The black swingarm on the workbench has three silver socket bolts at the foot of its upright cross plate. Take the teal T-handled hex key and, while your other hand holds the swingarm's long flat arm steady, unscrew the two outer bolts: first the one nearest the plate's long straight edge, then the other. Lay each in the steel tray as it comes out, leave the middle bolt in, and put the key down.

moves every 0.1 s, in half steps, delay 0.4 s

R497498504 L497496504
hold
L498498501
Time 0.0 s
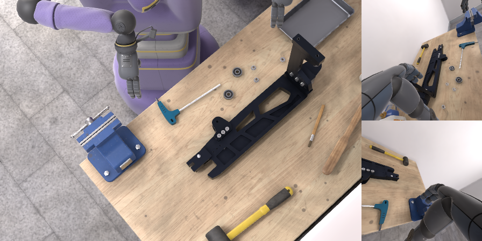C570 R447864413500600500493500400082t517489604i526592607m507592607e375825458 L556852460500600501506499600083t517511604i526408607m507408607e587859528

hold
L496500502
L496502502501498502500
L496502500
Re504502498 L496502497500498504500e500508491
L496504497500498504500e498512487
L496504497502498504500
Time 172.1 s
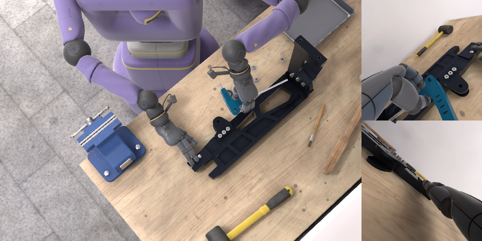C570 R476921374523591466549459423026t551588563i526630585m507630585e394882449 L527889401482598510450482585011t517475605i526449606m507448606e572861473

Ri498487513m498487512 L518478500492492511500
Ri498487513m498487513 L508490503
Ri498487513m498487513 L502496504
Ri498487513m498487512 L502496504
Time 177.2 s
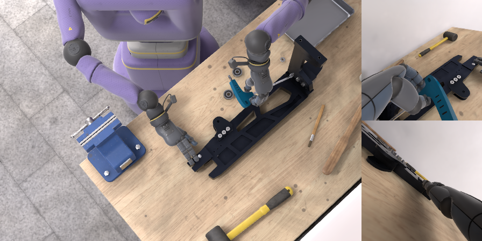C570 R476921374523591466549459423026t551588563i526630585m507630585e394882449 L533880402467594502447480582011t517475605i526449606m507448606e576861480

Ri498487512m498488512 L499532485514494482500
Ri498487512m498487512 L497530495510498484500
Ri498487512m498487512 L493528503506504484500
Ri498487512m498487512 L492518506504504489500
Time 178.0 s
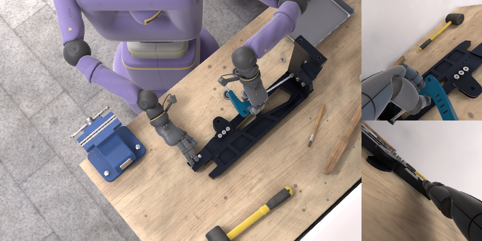C570 R476921374523591466549459423026t551588563i526630584m507630584e394882449 L532891399486598513440481578011t517475605i526448606m507448606e571861471

Ri498487513m498487513 L498504505492500493500
Ri498487513m498487513 L496512506482500482500
Ri498487513m498487513 L496514506468496469500
Ri498487513m498487512 L500510504450492460500e506506508
Ri498487512m498487512 L502506504440490453500
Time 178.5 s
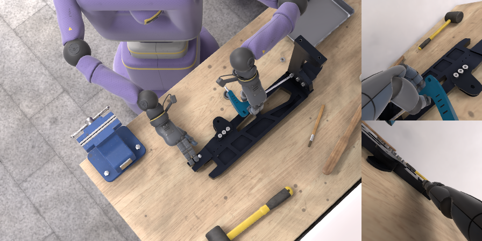C570 R476921374523591466549459423026t551588563i526630585m507630585e394882449 L532892399488599511440484578011t517475605i526448606m507448606e571861471

Ri498487512m498488512 L502506504437490450500
Ri498487512m498487512 L499508503437490452500
Ri498487512m498487512 L499506503441492455500
Ri498487512m498487512 L497506504453494462500
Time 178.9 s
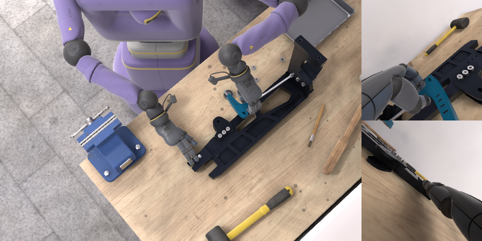C570 R476921374523591466549459423026t551588563i526630585m507630585e394882449 L532894399516596479438526574011t518475605i526448606m507448606e572863472

Ri498487512m498487512 L495504504467496473500e486512480
Ri498487513m498487513 L491500500485498487500
Ri498486513m498487513 L484498490502500499500
Ri498486513m498487513 L479494488519504513500
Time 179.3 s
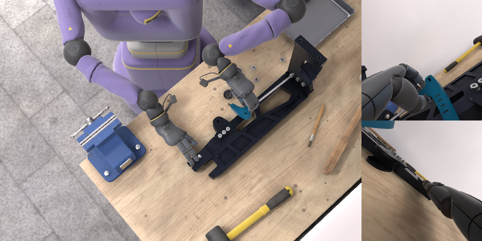C570 R476921374523591466549459423026t551588563i526630584m507630584e394882449 L533896398545570445450571549011t518475605i526448606m507448606e569869468

Ri498487513m498487513 L479490497535510528500
Ri498487513m498487513 L482484504547514538500
Ri498487513m498487513 L486482509555518547500
Ri498487513m498487513 L489480510562520550500
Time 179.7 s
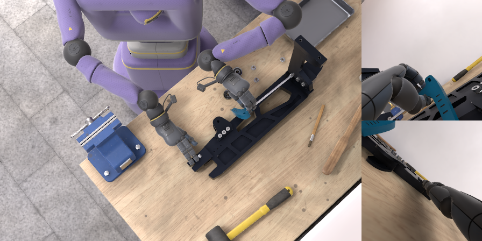C570 R476921374523591466549459423026t551588563i526630585m507630585e394882449 L531896397548567443452574547011t517475605i526448606m507448606e566869465

Ri498487513m498487513 L492476511563520554500e516472524
Ri498487512m498488512 L495476509561520553500
Ri498487513m498487512 L502476508547516542500
Ri498487512m498487512 L508478507531510532500
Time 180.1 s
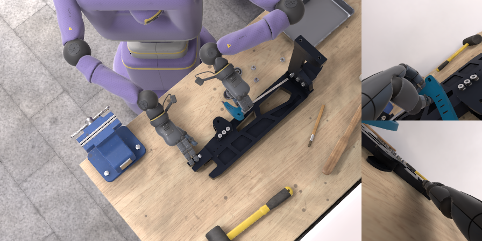C570 R476921374523591466549459423026t551588563i526630585m507630585e394882449 L527894399520593469442536573011t517475605i526448606m507448606e571864470

Ri498487512m498488512 L517474503509500524500
Ri498487512m498487512 L526468499494492520500
Ri498487512m498488512 L529466500489490519500
Ri498487512m498488512 L524472500490492516500
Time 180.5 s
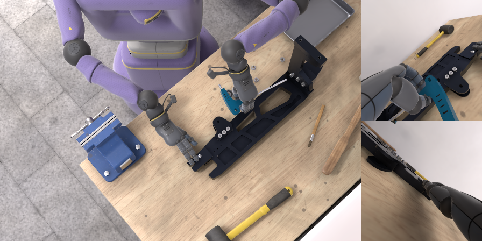C570 R476921374523591465549459423026t551588563i526630585m507630585e394882449 L526889401483598510449483585011t517475605i526448606m507448606e572861473

Ri498487512m498488512 L515482499494494510500
Ri498487512m498488512 L507492501
Ri498487512m498488512 L502496504
Ri498487512m498488512 L501496506
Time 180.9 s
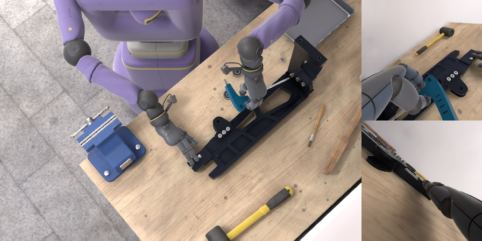C570 R476921374523591466549459423026t551588563i526630585m507630585e394882449 L531883401470595504448480583011t517475605i526448606m507448606e576861478

Ri498487512m498488512 L501494506
Ri498488512m498488512 L501490506
Ri498488512m498488512 L500488504
Ri498488512m498488512 L500490504
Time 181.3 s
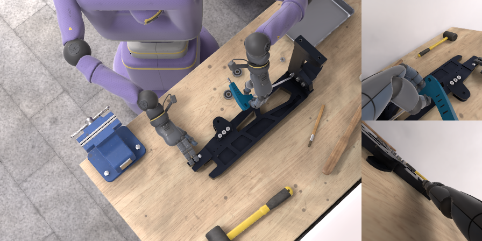C570 R476921374523591466549459423026t551588563i526630585m507630585e394882449 L533882401467594502447480582011t517475605i526448606m507448606e576862480

Ri498487513m498487512 L498496501504500498500
Ri498487513m498487513 L496504497505498496500
Ri498487513m498487513 L496516491508496489500
Ri498487513m498487513 L494528487512494483500
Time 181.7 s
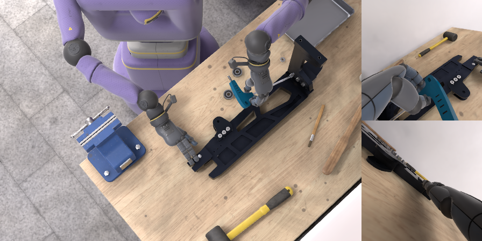C570 R476921374523591466549459423026t551588563i526630584m507630584e394882449 L533880402467594502447480582011t517475605i526448606m507448606e577861480

Ri498487513m498487512 L496534486514492482500
Ri498487513m498487513 L498534487514494482500
Ri498487513m498487513 L496530495510500484500
Ri498487513m498487513 L491526504507504486500
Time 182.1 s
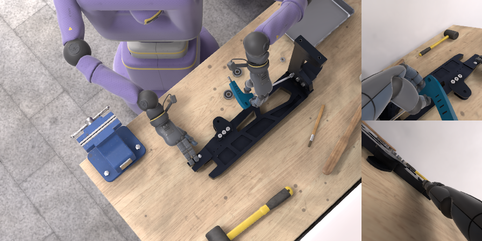C570 R476921374523591466549459423026t551588563i526630584m507630584e394882449 L533882401472596505444479580011t517475605i526448606m507448606e574861476

Ri498487513m498487513 L494514507
Ri498487512m498487512
Ri498487512m498487512
Ri498487512m498487512 L501498502501500497500
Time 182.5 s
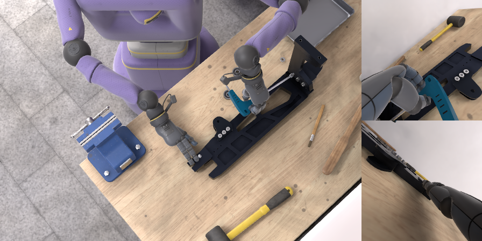C570 R476921374523591466549459423026t551588563i526630584m507630584e394882449 L532890399485598513440480578011t517475605i526448606m507448606e571861471

Ri498487513m498487512
Ri498487513m498487512 L499498503500500500500
Ri498487513m498487513 L500500504497500499500e502494504
Ri498487513m498487513 L498506505490500489500
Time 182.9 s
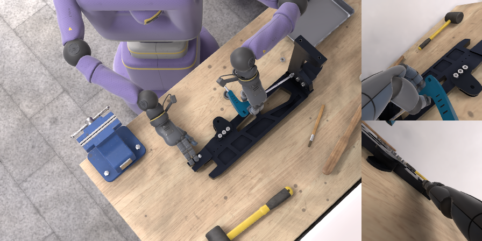C570 R476921374523591466549459423026t551588563i526630584m507630584e394882449 L532891399486598513440481578011t517475605i526448606m507448606e571861471

Ri498487513m498487513 L496512506478500477500
Ri498487513m498487512 L498514505461496465500
Ri498486513m498487513 L500508504447490459500
Ri498486513m498487513 L502506504440490453500
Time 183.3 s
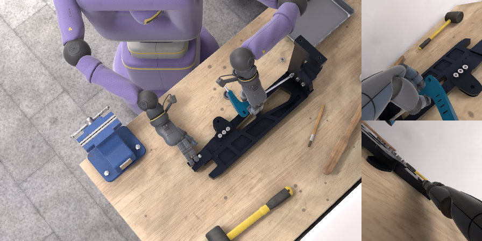C570 R476921374523591466549459423026t551588563i526630585m507630585e394882449 L532892399489599510440485578011t517475605i526448606m507448606e571861471

Ri498486513m498487513 L502506504437490450500
Ri498486513m498487513 L500506504437490452500
Ri498486513m498487513 L497506504444492456500t503464481e484522475
Ri498486513m498487513 L497506504457496465500
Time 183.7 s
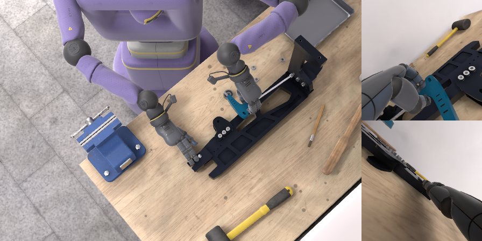C570 R476921374523591466549459423026t551588563i526630584m507630584e394882449 L532894399518595476438530572011t518475605i526448606m507448606e572864472

Ri498486513m498487513 L497502504471498476500
Ri498486513m498486513 L489500496491498491500
Ri498486513m498486513 L481498489508498503500
Ri498486513m498487512 L478494491524506517500
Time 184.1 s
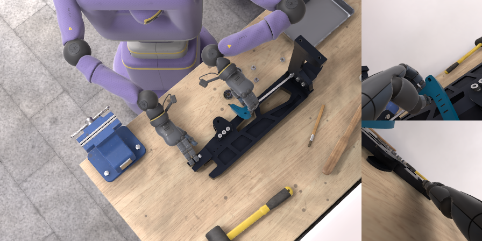C570 R476921374523591466549459423026t551588563i526630584m507630584e394882449 L533895398545572446449570551011t517475605i526448606m507448606e569869467

Ri498487512m498487512 L479490499537512531500
Ri498487512m498487512 L486484507550516540500
Ri498487512m498487512 L486480509558518548500e523468529
Ri498487513m498487512 L490478511562520552500e520470528
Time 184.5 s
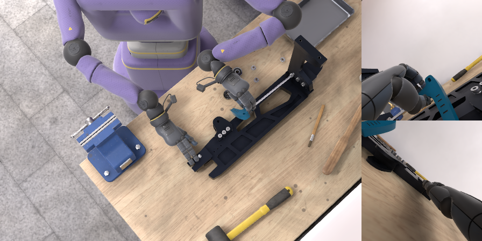C570 R476921374523591466549459423026t551588563i526629585m507629585e394882449 L531896397548568445451573548011t517475605i526448606m507448606e567869465

Ri498487513m498487512 L492476511563522554500e511476519
Ri498487513m498487513 L495476509557520550500
Ri498487513m498487513 L502476508543514539500
Ri498487513m498487513 L510478506524506528500
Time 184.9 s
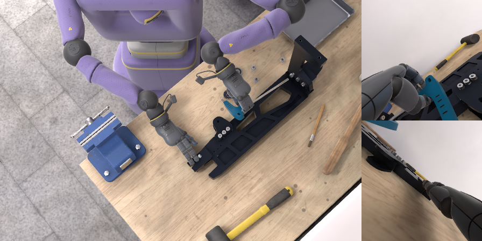C570 R476921374523591466549459423026t551588563i526629585m507629585e394882449 L527894399517595473442532575011t517475605i526448606m507448606e571863471

Ri498487513m498487513 L521472501504498522500
Ri498487513m498487512 L528466498492492521500
Ri498487512m498487512 L530468499489490519500
Ri498487512m498488512 L523474498491490513500
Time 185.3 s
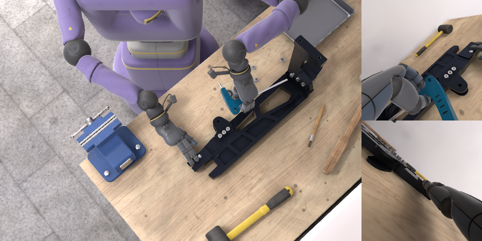C570 R476921374523591466549459423026t551588563i526630585m507630585e394882449 L526889401484598509449484585011t517475605i526448606m507448606e572861473

Ri498487512m498487512 L512486501494494507500
Ri498487512m498487512 L504492503
Ri498487512m498487512 L500496504
Ri498487512m498487512 L500496504
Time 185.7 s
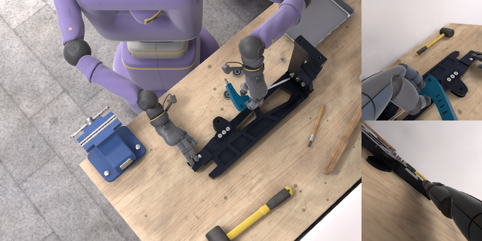C570 R476921374523591465549459423026t551588563i526630585m507630585e394882449 L532883401469595504448480583011t517475605i526448606m507448606e576861478

Ri498487513m498487513 L501492506
Ri498486513m498487513 L501488506
Ri498486513m498487513 L501488506
Ri498487513m498487513 L500492504502500499500
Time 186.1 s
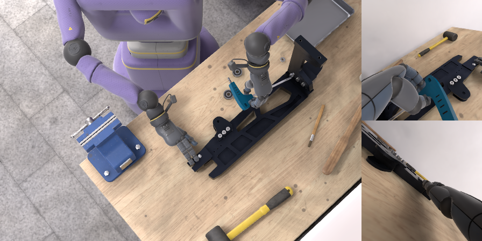C570 R476921374523591466549459423026t551588563i526630585m507630585e394882449 L533881401467594502447480582011t517475605i526448606m507448606e576862479

Ri498487513m498487513 L497500499504500498500
Ri498487513m498487513 L496508495506498493500
Ri498487513m498487513 L495520489509494487500
Ri498487513m498487512 L495530485512494483500
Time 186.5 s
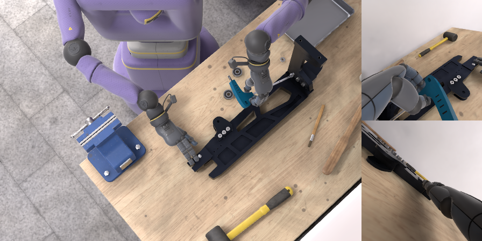C570 R476921374523591466549459423026t551588563i526630585m507630585e394882449 L533880402467594501447480582011t517475605i526448606m507448606e577861480

Ri498487512m498487512 L498534486515494484500
Ri498487512m498488512 L498532492512496483500
Ri498487512m498487512 L496528500507500483500
Ri498487513m498487512 L492524506507504486500
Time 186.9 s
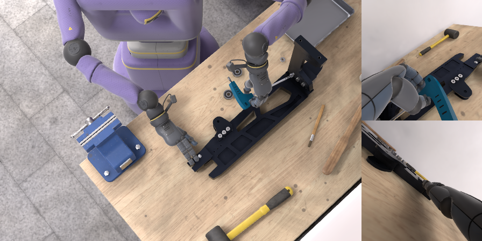C570 R476921374523591466549459423026t551588563i526630585m507630585e394882449 L533883400473596506443479580011t517475605i526448606m507448606e574861475

Ri498487513m498487512
Ri498487513m498487512
Ri498487513m498487512
Ri498487513m498487512
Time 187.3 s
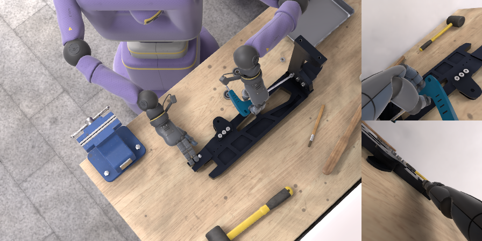C570 R476921374523591466549459423026t551588563i526630585m507630585e394882449 L532890399484598512440481578011t517475605i526448606m507448606e571861471

Ri498487513m498487512 L500502504496500495500
Ri498487513m498487512 L498510505487500486500
Ri498487513m498487512 L496514506475498474500e506500508
Ri498487513m498487512 L499510507456494463500
Ri498487513m498487512 L501506506443490454500
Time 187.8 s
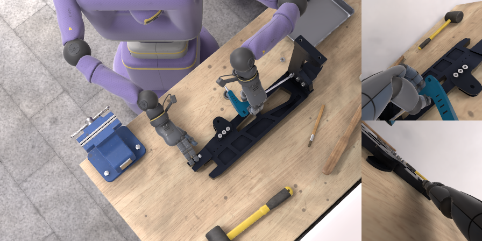C570 R476921374523591466549459423026t551588563i526630585m507630585e394882449 L532891399486598513440481578011t517475605i526448606m507448606e571862471

Ri498487513m498488512 L502506504437490452500
Ri498487513m498488512 L501506502437490450500
Ri498487513m498487513 L502506504440492453500
Ri498487513m498487513 L497506504447494459500
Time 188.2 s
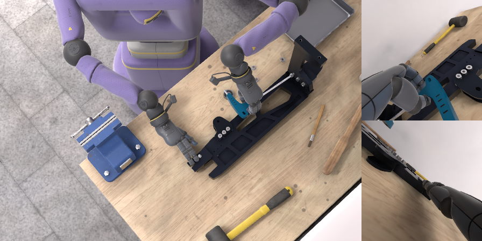C570 R476921374523591466549459423026t551588563i526630585m507630585e394882449 L532894399512598484437520575011t517475605i526448606m507448606e572863472

Ri498487513m498487513 L497506504461496470500e480516476
Ri498487513m498487512 L495504503477498480500
Ri498487513m497487512 L488498494497498493500
Ri498487513m497487512 L481496487513500509500
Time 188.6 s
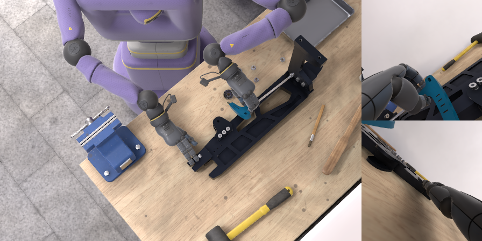C570 R476921374523591466549459423026t551588563i526630584m507630584e394882449 L533895398541577450446564555011t517475605i526448606m507448606e569869468

Ri498487512m498487512 L476492491528508522500
Ri498487512m498487512 L481488502542514533500
Ri498487512m498487512 L486484509554516543500
Ri498487512m497488512 L487480510559518549500
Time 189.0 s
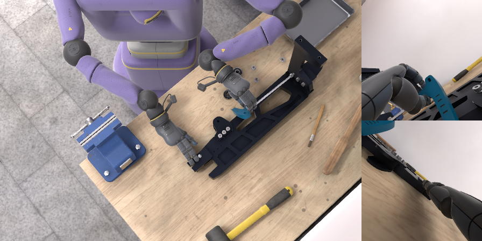C570 R476921374523591466549459423026t551588563i526630585m507630585e394882449 L531896397548568444451574547011t517475605i526448606m507448606e566869465

Ri498487512m497488512 L490476511562522552500e516472525
Ri498487512m497487512 L494476510563522554500e510476517
Ri497487512m497488512 L497476508554518548500e503484507
Ri497487513m497488512 L503480507537512536500
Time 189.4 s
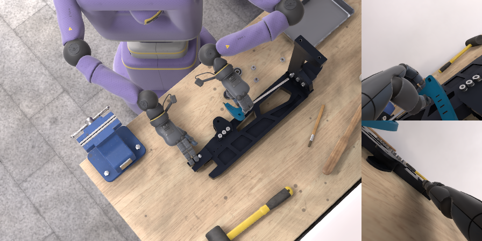C570 R476921374523591466549459423026t551588563i526630585m507630585e394882449 L527894398524591466442542570011t517475605i526448606m507448606e570865470

Ri497487513m497487513 L513476505517504527500
Ri497487513m497487513 L525468501500494522500
Ri497487513m497487513 L529466500490490520500
Ri497487513m497487513 L528468498489490519500
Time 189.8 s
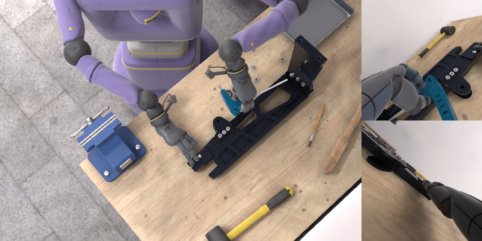C570 R476921374523591466549459423026t551588563i526630584m507630584e394882449 L526889401485599508449485585011t517475605i526448606m507448606e572861472

Ri497487513m497487512 L520478499493492512500
Ri497487513m497487512 L510488502
Ri497487513m497487512
Ri497487512m497487512 L502496504
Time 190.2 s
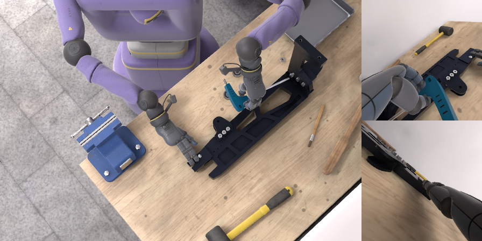C570 R476921374523591466549459423026t551588563i526630585m507630585e394882449 L531884401471595505448480583011t517475605i526448606m507448606e575862478

Ri497487512m497487512 L500494504
Ri497487512m497487512 L501490506
Ri497487512m497488512 L501490506
Ri497487512m497488512 L501490506
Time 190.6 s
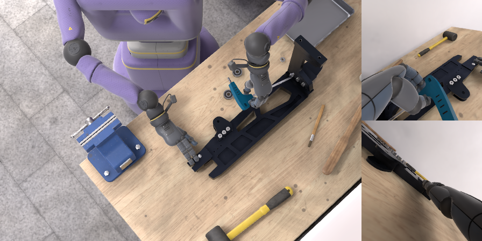C570 R476921374523591466549459423026t551588563i526630585m507630585e394882449 L533882401467594502447480582011t517475605i526448606m507448606e576862479

Ri497487513m497488512 L499494503502500499500
Ri497487513m497488512 L497500499503498496500
Ri497487513m497488512 L495512494506496490500
Ri497487513m497487513 L494524487511494486500
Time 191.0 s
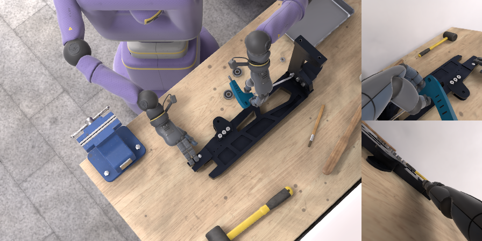C570 R476921374523591466549459423026t551588563i526630585m507630585e394882449 L533880402467594502447480582011t517475605i526448606m507448606e577861480

Ri497487513m497487513 L495532485515494484500
Ri497487513m497487513 L500532487514494482500
Ri497487513m497487513 L497532495512498483500
Ri497487513m497487512 L493528503507502483500
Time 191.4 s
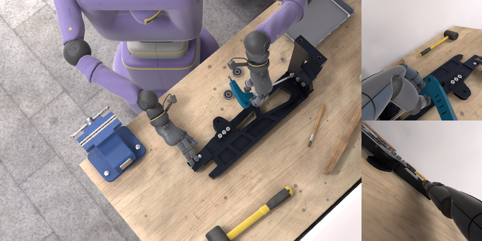C570 R476921374523591466549459423026t551588563i526630584m507630584e394882449 L533882401471596504444480581011t517475605i526448606m507448606e574861476

Ri497487513m497487512 L494520505503504488500
Ri497487513m497487512 L498508505
Ri497487512m497487512
Ri497487512m497487512
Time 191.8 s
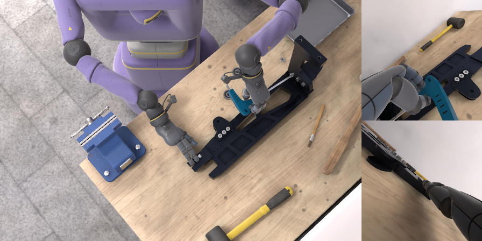C570 R476921374523591466549459423026t551588563i526630584m507630584e394882449 L532890399484598513440480577011t517475605i526448606m507448606e571861471

Ri497487512m497487512
Ri497487512m497487512 L500504504495500494500
Ri497487513m497487512 L496512506485500483500
Ri497486513m497487513 L497514508468498471500e506504508
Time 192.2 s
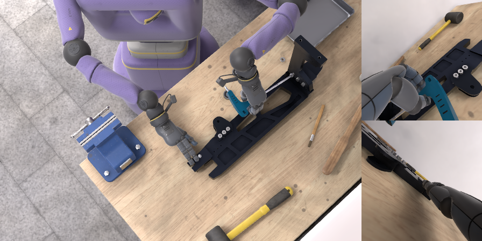C570 R476921374523591466549459423026t551588563i526630585m507630585e394882449 L532891399486598513440481578011t517475605i526448606m507448606e571862471

Ri497486513m497487513 L501510506452492461500e510504513
Ri497486513m497487513 L502506504441490455500
Ri497487513m497487513 L502506504437490450500
Ri497487513m497487513 L500506504437490450500
